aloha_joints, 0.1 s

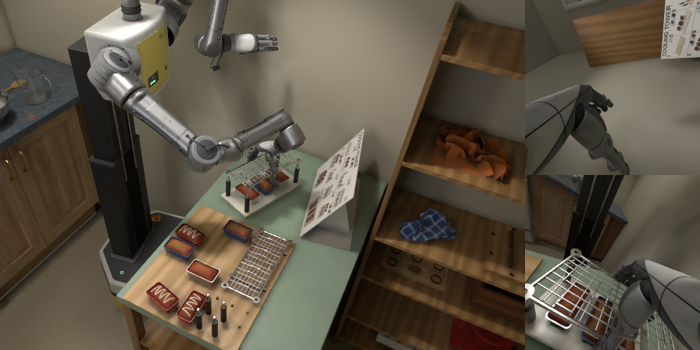R joints 55 20 -53 77 93 -98 -85, 557 -20 138, -5 -6 -100, -85 53 1, 104, tips 8 -14 130, 25 119 130, 7 120 130, -11 120 128. L joints 144 24 -128 139 -107 101 -72, 456 232 515, 31 88 -37, -92 18 -35, 104, tips 9 10 133, 25 -112 135, 6 -113 135, -11 -113 131. Torso joints 931. Camera 836 -1297 1245, -16 74 -66, 96 27 7
[2.510, 0.416, -2.235, 2.430, -1.865, 1.767, -1.263, 1.00, 0.009, 0.010, 0.133, 0.025, -0.112, 0.135, 0.006, -0.113, 0.135, -0.011, -0.113, 0.131, 0.964, 0.345, -0.932, 1.344, 1.624, -1.708, -1.485, 1.00, 0.008, -0.014, 0.130, 0.025, 0.119, 0.130, 0.007, 0.120, 0.130, -0.011, 0.120, 0.128, 0.931]

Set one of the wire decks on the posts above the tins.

[2.510, 0.416, -2.235, 2.430, -1.865, 1.767, -1.263, 1.00, 0.009, 0.010, 0.133, 0.025, -0.112, 0.135, 0.006, -0.113, 0.135, -0.011, -0.113, 0.131, 0.945, 0.347, -0.932, 1.341, 1.609, -1.683, -1.517, 0.99, 0.006, 0.003, 0.133, 0.024, 0.110, 0.133, 0.006, 0.116, 0.131, -0.010, 0.117, 0.128, 0.931]
